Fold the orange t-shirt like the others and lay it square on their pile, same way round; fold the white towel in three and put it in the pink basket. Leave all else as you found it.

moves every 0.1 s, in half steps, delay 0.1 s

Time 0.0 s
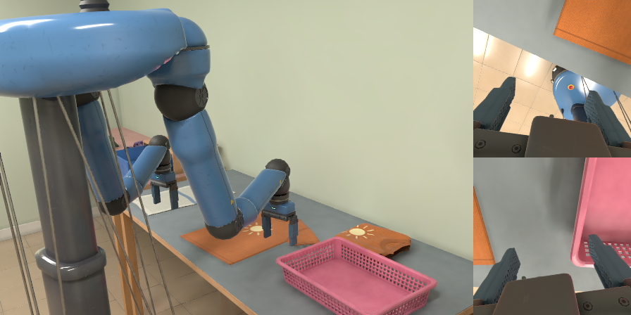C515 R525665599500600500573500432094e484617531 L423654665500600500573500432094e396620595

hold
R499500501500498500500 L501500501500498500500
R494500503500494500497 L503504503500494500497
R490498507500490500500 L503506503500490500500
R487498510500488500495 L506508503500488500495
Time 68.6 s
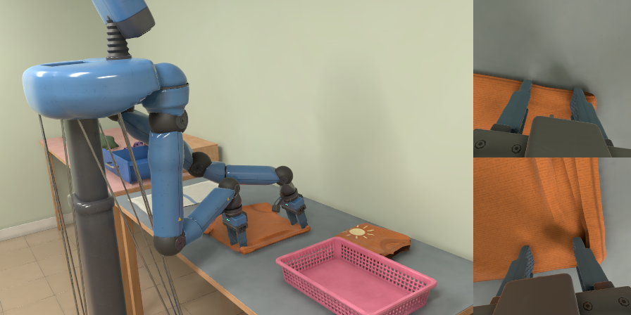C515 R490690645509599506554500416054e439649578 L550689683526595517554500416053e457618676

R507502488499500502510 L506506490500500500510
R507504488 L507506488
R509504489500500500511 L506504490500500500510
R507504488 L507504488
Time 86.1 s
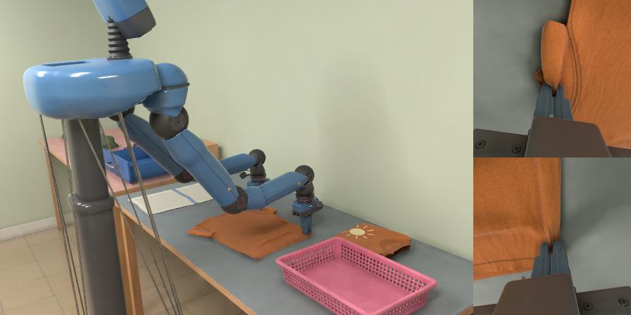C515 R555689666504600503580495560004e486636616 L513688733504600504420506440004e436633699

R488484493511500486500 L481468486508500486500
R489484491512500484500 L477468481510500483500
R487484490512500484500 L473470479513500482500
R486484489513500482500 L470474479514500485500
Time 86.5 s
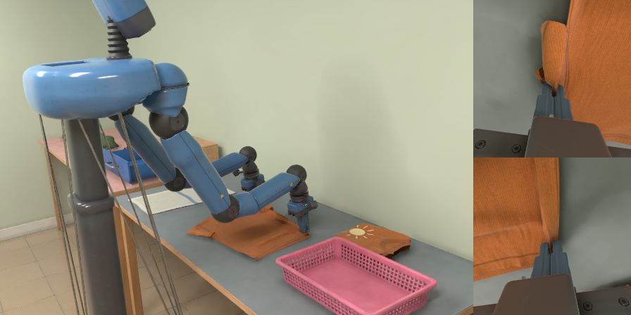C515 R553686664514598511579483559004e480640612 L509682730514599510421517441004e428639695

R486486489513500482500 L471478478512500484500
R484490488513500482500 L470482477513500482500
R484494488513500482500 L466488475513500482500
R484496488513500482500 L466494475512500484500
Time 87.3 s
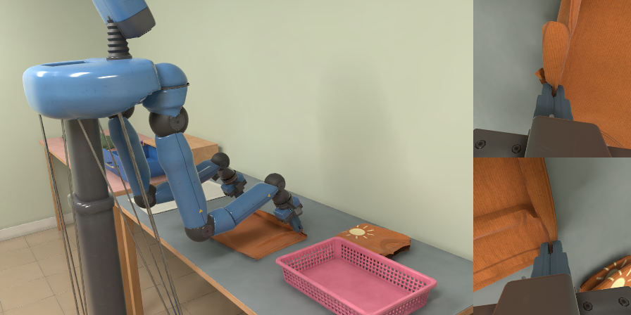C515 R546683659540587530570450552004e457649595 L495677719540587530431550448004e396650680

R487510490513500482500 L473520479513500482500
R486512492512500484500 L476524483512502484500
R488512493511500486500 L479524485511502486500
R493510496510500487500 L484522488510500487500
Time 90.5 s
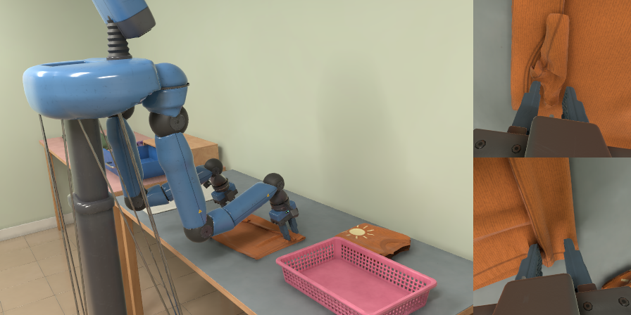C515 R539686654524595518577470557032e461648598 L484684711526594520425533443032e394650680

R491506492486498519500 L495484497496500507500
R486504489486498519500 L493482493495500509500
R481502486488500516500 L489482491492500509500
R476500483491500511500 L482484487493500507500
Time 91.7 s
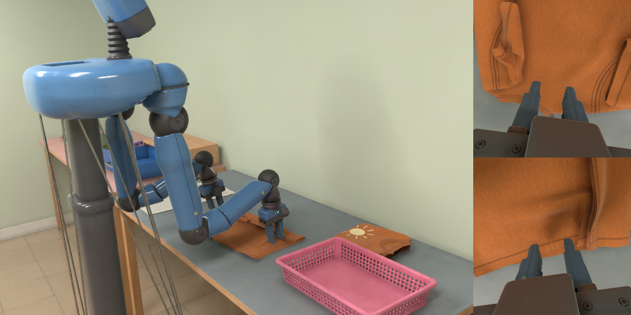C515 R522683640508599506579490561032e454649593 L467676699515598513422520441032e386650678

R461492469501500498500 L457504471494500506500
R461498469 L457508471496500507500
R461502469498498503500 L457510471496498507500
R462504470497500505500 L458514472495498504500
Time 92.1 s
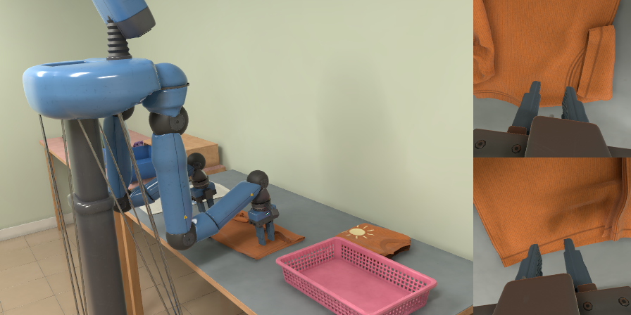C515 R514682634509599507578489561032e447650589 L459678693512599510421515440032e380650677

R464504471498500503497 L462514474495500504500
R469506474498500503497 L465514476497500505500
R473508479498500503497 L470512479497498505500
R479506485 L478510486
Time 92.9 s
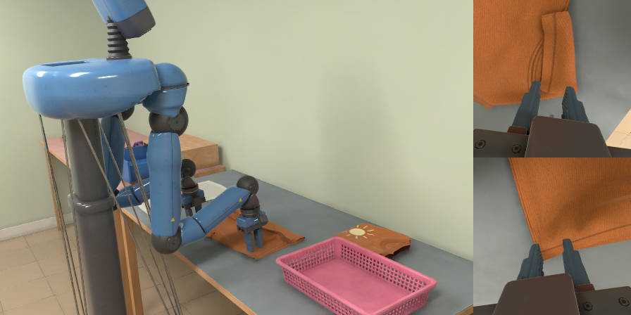C515 R504684626506600505579493561029e437649582 L448682686507600506421509439032e368648677

hold
R500504500499500502500 L501504498499500502500
R498508499498500503500 L499510494496500502500
R498512499495500504500 L498516492495500504500
R499514497495500504500 L496520491496500507500
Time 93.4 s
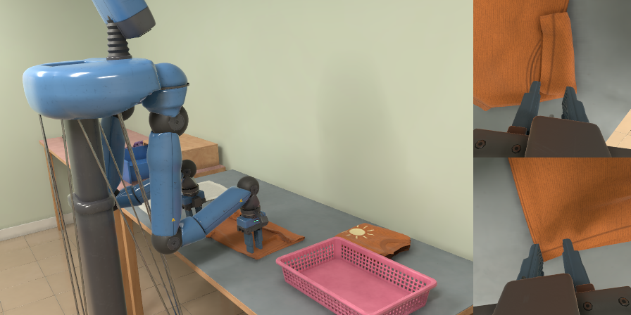C515 R504685626504600503579495561029e438649582 L447684685506600504421507439032e368648677

R499516497497500505500 L496520491496500507500
R498514499497502505500 L495518492494500506500
R498512499 L497516493495500504500
R498510499499500502500 L499512494496500502497
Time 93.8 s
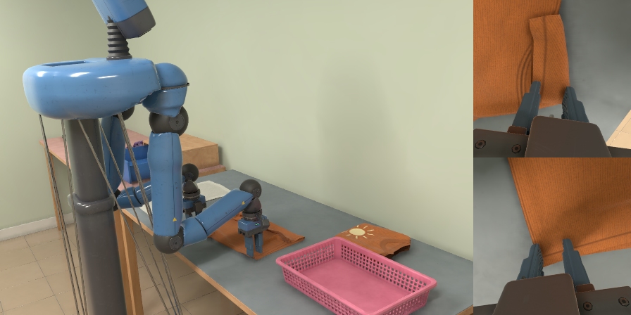C515 R504689626500600500579499561029e439650583 L447688684501600501421501439032e369648677

R498506499499500502500 L499506497
R500500500 L498502499499500502500
hold
hold
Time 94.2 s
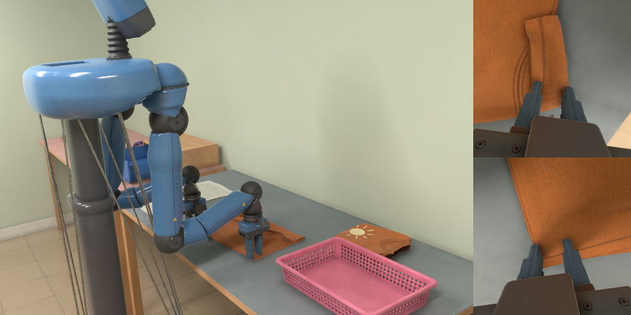C515 R503690625500600500579500561029e439650583 L447689683500600499421500439029e369648677

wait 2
R500502500 L500500500
R500504500 L500502500
R500504500 L500504500
R500504500
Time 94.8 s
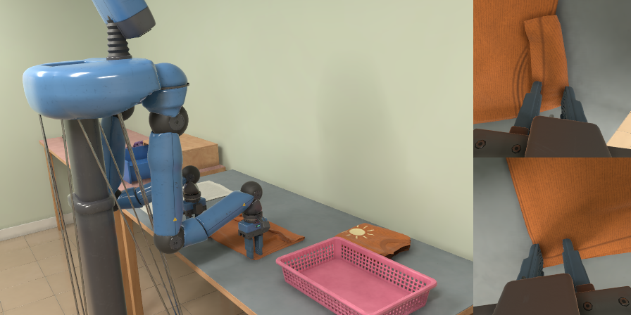C515 R504690625500600500579500561029e439650583 L447689683500600499421499439029e369648677

R500506500 L500502500
L500504500
hold
hold
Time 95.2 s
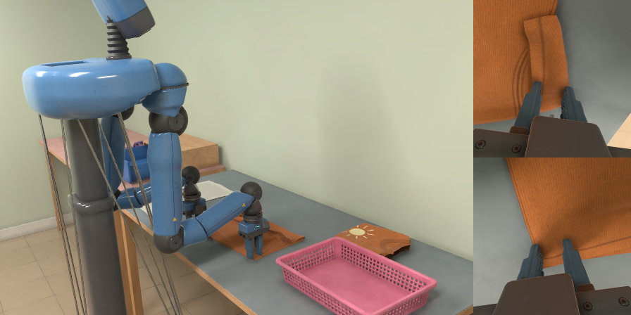C515 R504690625500600500579500561029e439650583 L447690683500600500421500439029e369648677

R500504500499500502497 L500504500500500500497
R502504501 L502504501
R503506502500500500491 L503504502500500500492
R503506502 L503504502
R503504502499500502497 L503504502500500500497
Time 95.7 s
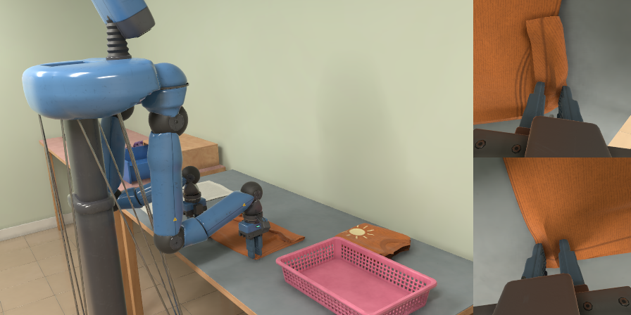C515 R504690626500600500579500561020e439650583 L447690683500600500421500439021e369648677

L505504503
R503506502500500500497 L504504505499500502496
R503504502 L504504505
R503504502499500502496 L503504502500500500496
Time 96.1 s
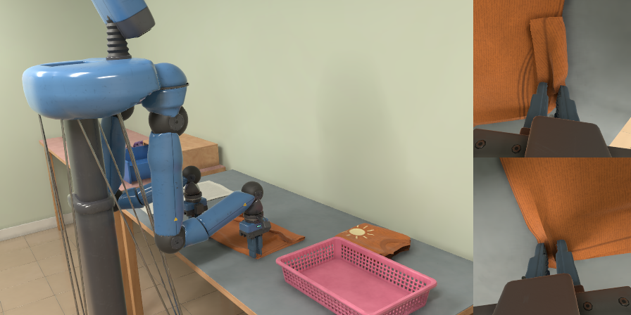C515 R505690626500600500579500561015e440650583 L448690684500600499421499439015e370648676

R505504503 L505504503
R504504505500500500494 L506504506500500500494
R507506507500500500494 L509506508500500500494
R509506505 L509506505
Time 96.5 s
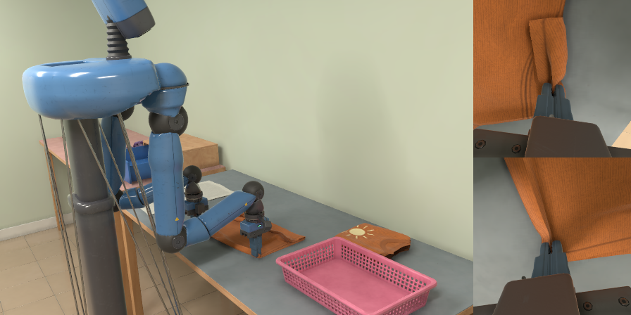C515 R505690627500600500579500561003e441650584 L449690685500600499421500439004e371649676

hold
R503504502
hold
hold
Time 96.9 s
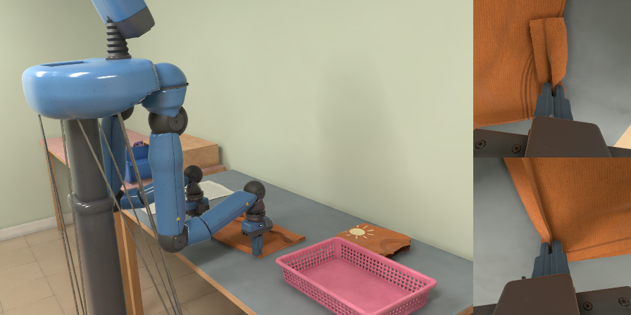C515 R506690627500600500579500561003e442650585 L449690685500600499421500439004e372649676

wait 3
R502500501 L502500504
R502496501501500498500 L504494505504500498500
R503494502 L507490504505500496500
R503490502502500497500 L507486504503500495500
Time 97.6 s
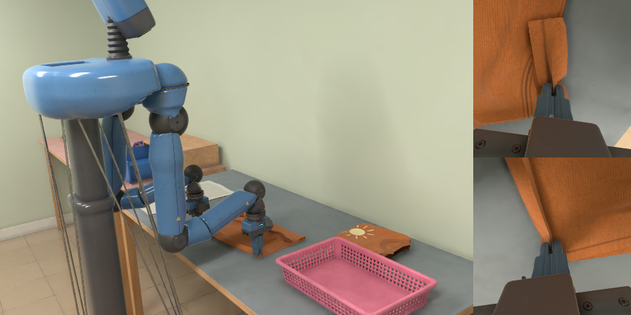C515 R506690628500600500579500561003e442650585 L450689685501600501421501439003e372649676

R503488502503498495500 L509482508504500493500
R505488503503498495500 L513478510507500493500
R507486507503500495500 L517476510507500493500
R509486508 L522476514507500493500
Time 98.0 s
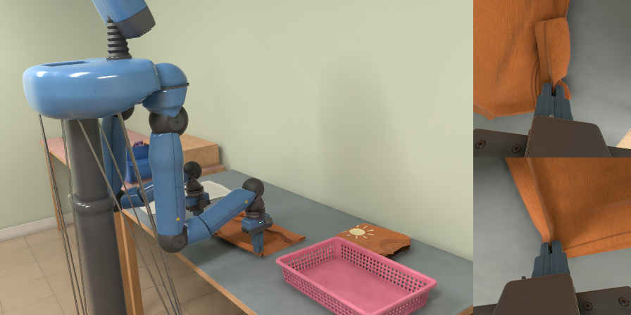C515 R508687629504600503579495562003e441650585 L453684687507600505421509439003e373649677

R511488509502500497500 L526474518507500493500
R514488511502500497500 L527472521504500493500
R514488511502500497500 L530474523504498493500
R514490511504500498500 L534480525505500496500
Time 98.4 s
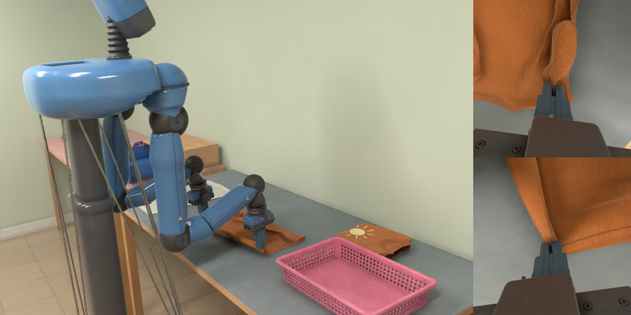C515 R510684631506600504579493561003e444650586 L459678692512599509422515439003e378650677

R516494512 L535490527504500498500
R516498512500500500500 L535496527
R516502512 L537500528500500500500
R516502512499500502500 L536502529499500502500
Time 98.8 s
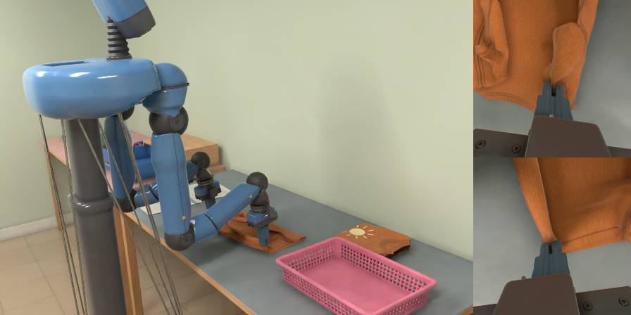C515 R513683633507600505579492561003e446650588 L466677697513599511422517439003e384650678

R515502509 L536504529499500502500
R515502509499500502500 L535506527498500503500
R513504510496500502500 L530510523495500504500
R511506509 L527514521494500506500
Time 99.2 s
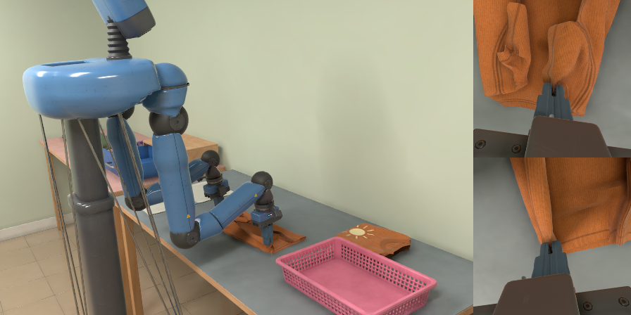C515 R517684636505600503579494561003e451650591 L474679704510599508422513439003e396650680

R509506508499500502500 L523514516496500507500
R507506507499500502500 L518514513497500505500
R504506505499500502500 L513512510498500503500
R502504504 L507508507499500502500
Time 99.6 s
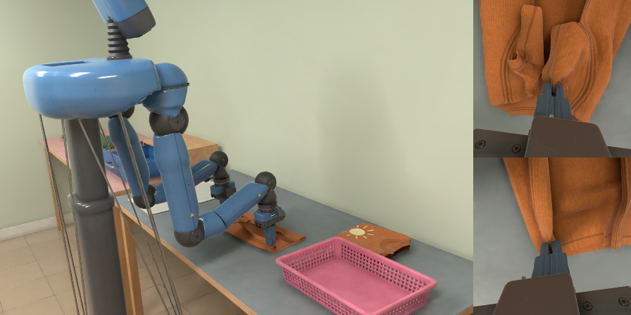C515 R519686637504600502579496561003e454650593 L478682707506600505421508439003e402649683

L503504502
R500500500
hold
hold
R500502500499500502500 L506502506497500501500
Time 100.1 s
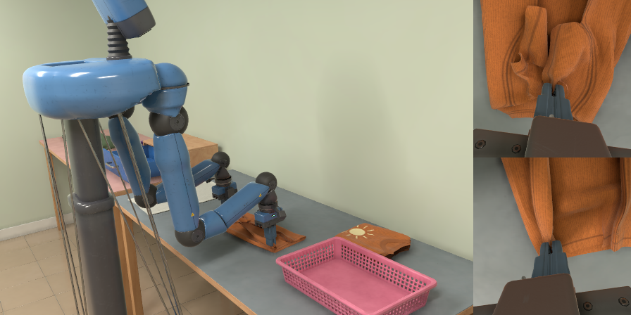C515 R519686638504600502579496561003e454650593 L479682707506600505421508439003e403649683

R502506501 L514504511
R502506501 L518504513
R502506501 L516508512501500498500
L511506509
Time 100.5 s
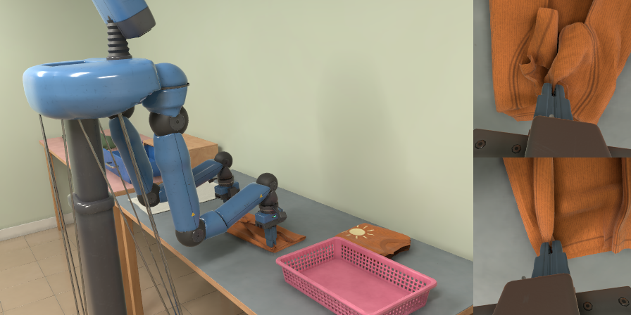C515 R519687638503600502579497561003e454650593 L482684710506600504421507439003e406648684

R500502500500500500513 L507504504502500497512
hold
R500500500500500500527 L500500500501500498526
R502500501 L502498501501498498500
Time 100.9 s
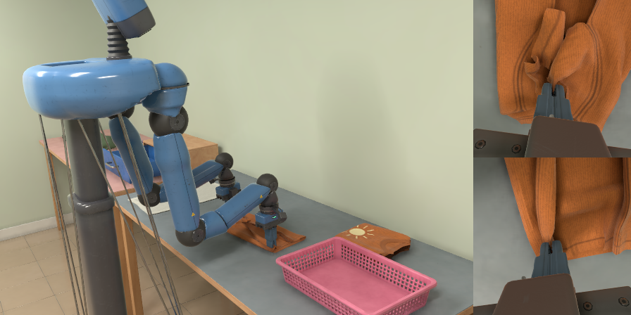C515 R519687638503600502579497561003e454650593 L483684711507600505421509439016e406648684

R503500502500500500529 L502496501503498499516
R507500507 L502490501503500499500
R513500510 L502486501502502497500
R518500513 L502484501
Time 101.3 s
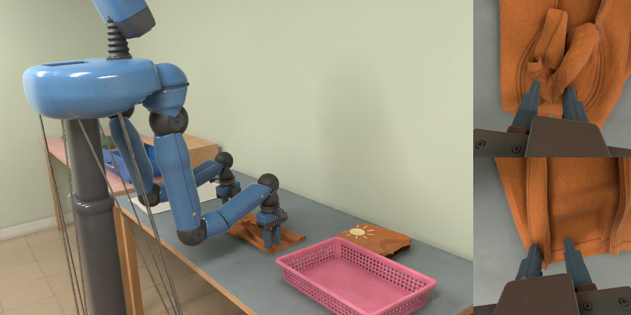C515 R521688639502600502579497561032e456649594 L483682711509599507422511439032e406648684

R519500514 L501484503501500498500
R519500514 L503482502
R519498514 L502482501501500498500
R518492513503500499500 L502482501
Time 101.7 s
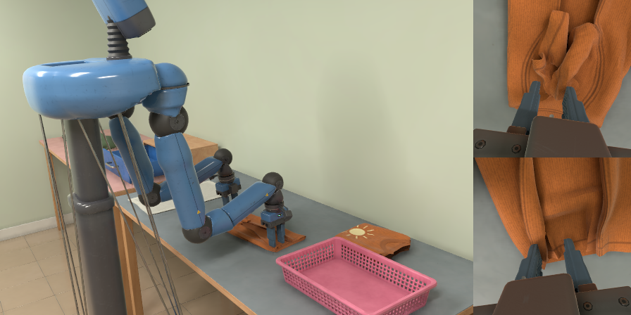C515 R525688642502600502579497561032e460648597 L484679711510599507422512439032e407648684

R515484514505500496500 L502486501501500498500
R511478509504500493500 L502488501
R510472506504500493500 L500490500501500498500
R507470504503500495500 L500492500504500498500
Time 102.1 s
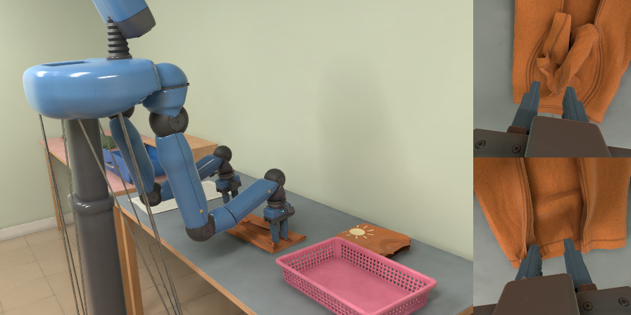C515 R528683645506600505579492561032e462648598 L484676711511599508422514439032e407648684

R503476502503500495500 L500496500
R502486501
L500498500
hold
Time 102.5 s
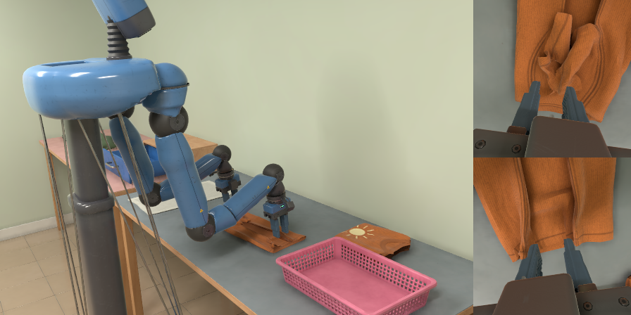C515 R529680645508599506578489561032e462648598 L484675711512599509422515439032e407648684

hold
R500498500502502501500 L501498498500502500500
R498498499503506499500 L505496496500504500500
R498498496503510499500 L508496495500508500500
R496498495503514499500 L509496494502512501500
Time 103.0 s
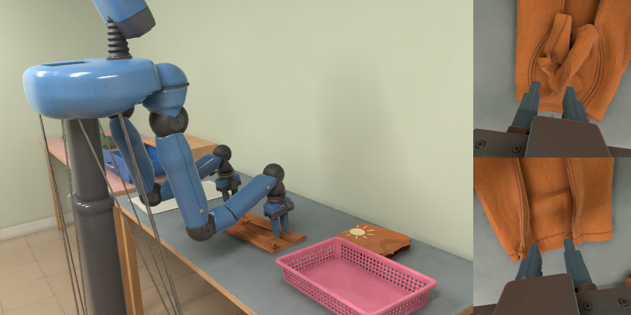C515 R529680645509599507580489559032e462648598 L485675711512599509421515441032e407648684

R494498494504516500500 L511494493502514501500
R494498494504518500500 L515494491502514501500
R493498493504522500500 L517494487503516499500
R493496493504526500500 L521494485504520500500
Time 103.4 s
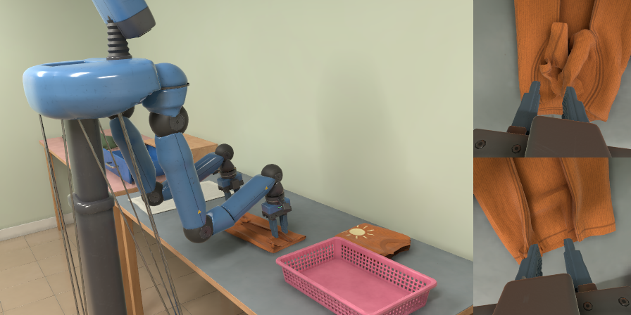C515 R528679644510599509587487547032e459649596 L488674709512599509415515450032e410647684

R494496491507528500500 L523494481503524502500
R492498490507530500500 L526494481503524502500
R492498490507532500500 L530494478503524502500
R493498493507532500500 L531496477503526502500
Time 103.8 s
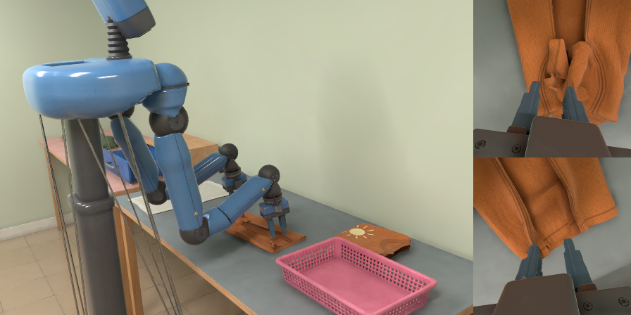C515 R526679642512599512595485526032e456649594 L493673705513599510407515466032e415646684

R493500493509532501500 L532496475504526500500
R493498493509532501500 L532498475504524500500
R493498493507530500500 L534498472503524502500
R494498494507530500500 L534498472503526502500
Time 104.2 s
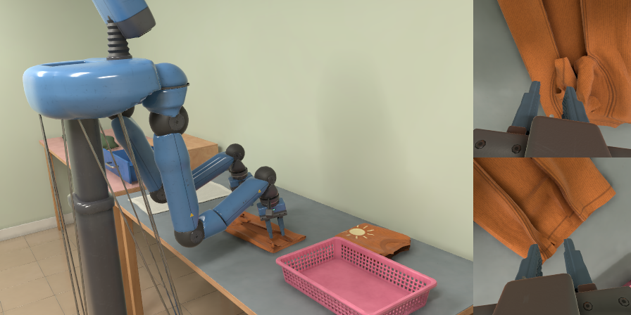C515 R524678640515598514599485501032e452650591 L501672700513599511402515485032e420644683

R494500494507532500500 L535498470503526502500
R494500494507532500500 L535498470503524502500
R496500495506528501500 L536500468503526502500
R496500495505524503500 L537502466503530502500
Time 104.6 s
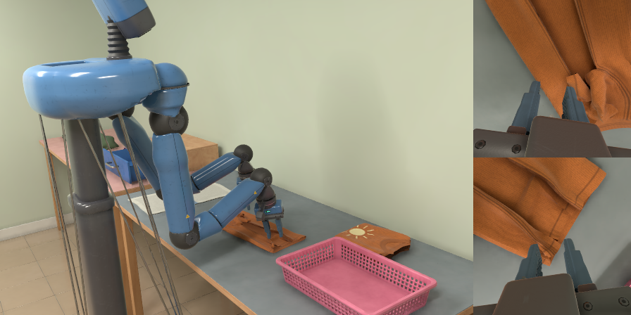C515 R523678639519597516596485477032e449650589 L508672693513599511401513505032e427641681

R495502497505524503500 L541502464504532500500
R495502497505524503500 L542504462506532501500
R495502497507524504500 L543506461505530503500
R495502497507524504500 L546508460503530502500
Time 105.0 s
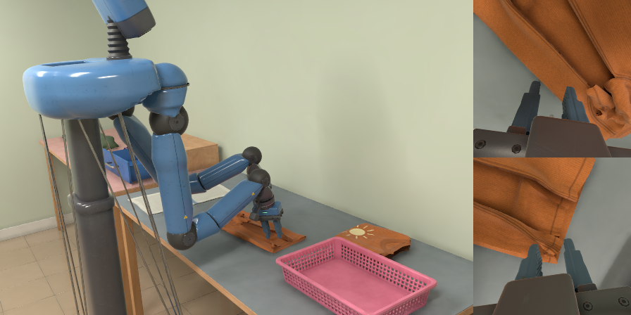C515 R522679638519597516591489459032e447650588 L517673685514598511405510529032e434637678

R495502497506524501500 L547510458503530502500
R497502498506524501500 L549512455505530503500
R496504500505522503500 L550512453506530501500
R496504500505522503500 L550514453504530500500
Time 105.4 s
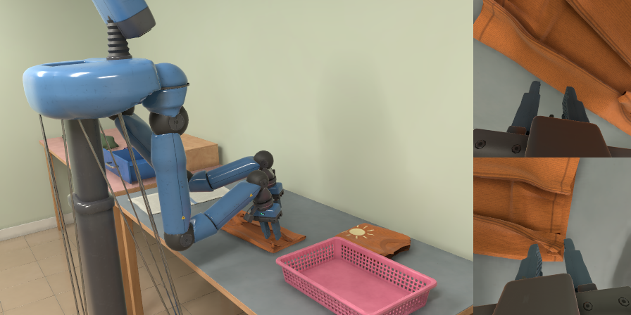C515 R521679638520596517582493443032e446650587 L528676676514598512414506550032e443631674

R497504498505522503500 L549514455503530502500
R496504500505520503500 L544512459503526502500
R496504500505518503500 L539512463503522502500
R496504500503516502500 L536510468503520502500
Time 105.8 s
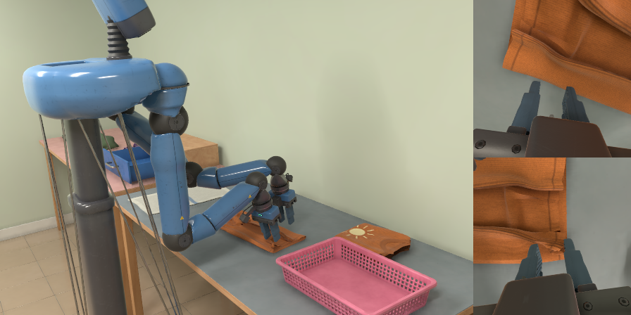C515 R521680637521596517573497431032e445650587 L537678667515598512425503566032e450625670

R498502499503512502500 L531508472503518499500
R499502502503510502500 L526508476503514499500
R499502502502508501500 L520506482502510501500
R498502499500506500500 L516502486500508500500
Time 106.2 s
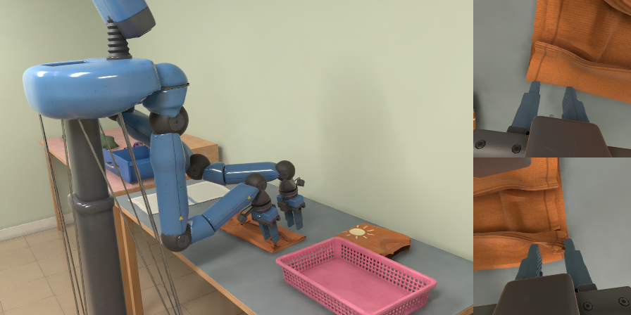C515 R520681637521596518565500424032e444650586 L544681661515598512434501575032e457617667

R498500499500504500500 L508502491
hold
hold
hold
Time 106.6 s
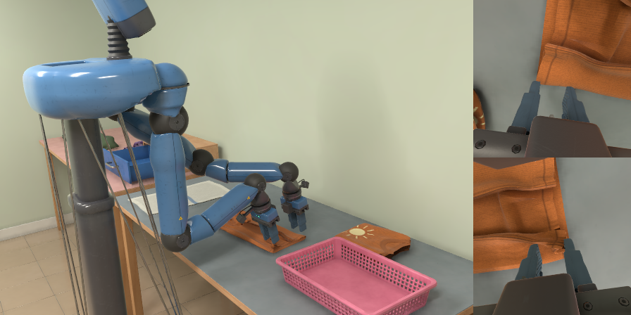C515 R520681637521596517563500422032e444650586 L547681659515598512437501578032e459614666

R500508500 L498508499
R500516500 L498516499
R500522500 L497520498
R500524500 L497522498502502501500
